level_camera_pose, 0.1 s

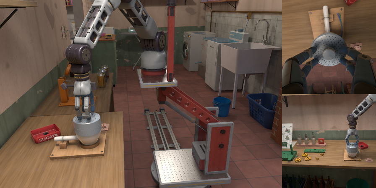R -246 410 887, 0 100 0, -1 0 100, 63, tips 19 -40 146, 18 38 146, -18 39 146, -18 -38 146. Camera 577, -1 35 94, 100 3 0
R439603472500600500499500600063t500500500i500500500m500500500r500500500

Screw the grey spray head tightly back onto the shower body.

R439598472498600498498502600066t500499500i500502500m500502500r500498500
